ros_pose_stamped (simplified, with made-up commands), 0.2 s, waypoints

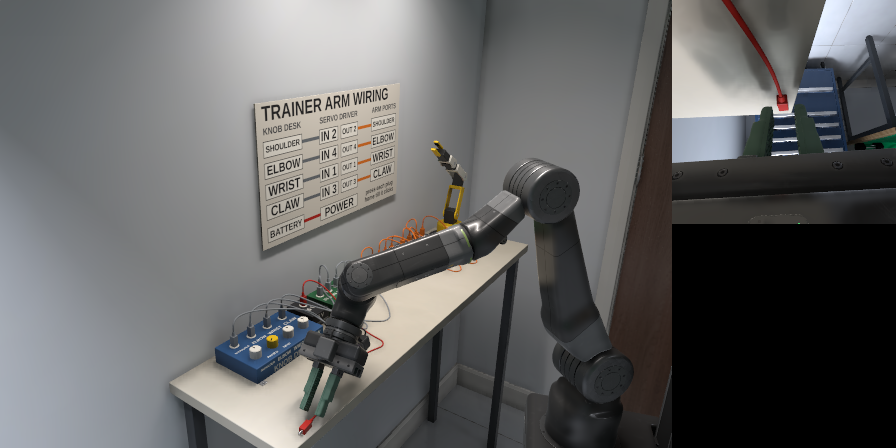R 541 378 853, 14 69 -71, -98 20 0, 21. Base. Camera 247 1079 1463, 32 -89 -34, -94 -33 -1
pose: {position: {x: 0.5412, y: 0.3778, z: 0.8527}, orientation: {x: -0.585, y: 0.717, z: 0.240, w: 0.295}}
gripper: {position: 0.0208}
base: {forward: 0.0000, left: 0.0000, turn_left: 0.000}

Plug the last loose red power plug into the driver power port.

pose: {position: {x: 0.5439, y: 0.3887, z: 0.8416}, orientation: {x: -0.594, y: 0.709, z: 0.243, w: 0.291}}
base: {forward: 0.0000, left: -0.0001, turn_left: 0.000}
